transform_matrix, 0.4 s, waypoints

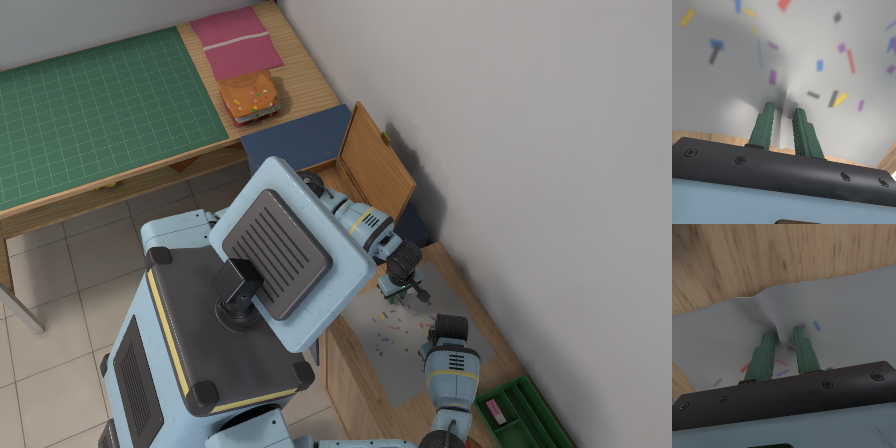R 557 -140 13, 0 0 -100, -100 -4 0, 24. L 548 69 13, 0 0 -100, -100 -5 0, 24. Base. Camera 81 -514 1445, 24 51 -83, 91 -41 1
right matrix: 0.040 -0.999 0.005 0.557 -0.999 -0.040 0.003 -0.140 -0.003 -0.005 -1.000 0.013; gripper: 0.024
left matrix: 0.046 -0.999 0.004 0.548 -0.999 -0.046 0.002 0.069 -0.002 -0.004 -1.000 0.013; gripper: 0.024
base: 0.000 0.000 0.000

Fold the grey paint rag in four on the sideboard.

right matrix: 0.040 -0.999 0.006 0.560 -0.999 -0.040 0.003 -0.140 -0.003 -0.006 -1.000 0.010; gripper: 0.009
left matrix: 0.047 -0.999 0.004 0.551 -0.999 -0.047 0.002 0.070 -0.002 -0.004 -1.000 0.010; gripper: 0.010
